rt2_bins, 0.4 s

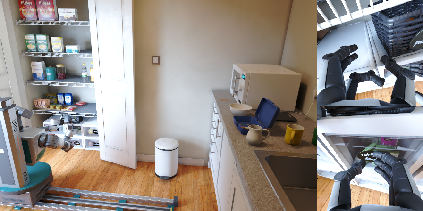R 897 -45 258, 92 22 -32, 24 -97 0, 19, tips 0 -19 145, 23 17 146, 0 17 146, -23 18 147. L 920 72 369, 93 -7 -35, -19 -94 -30, 56, tips 0 36 143, 23 -38 146, 0 -37 146, -23 22 98. Base. Camera -1568 -1333 1493, 94 9 -32, 10 -100 1

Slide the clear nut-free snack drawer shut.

0 129 128 128 128 128 128 216 128 128 128 128 130 128 128 128 128 128 128 128 128 128 128 128 128 128 128 128 128 128 128 128 128 128 128 128 128 128 128 128 128 128
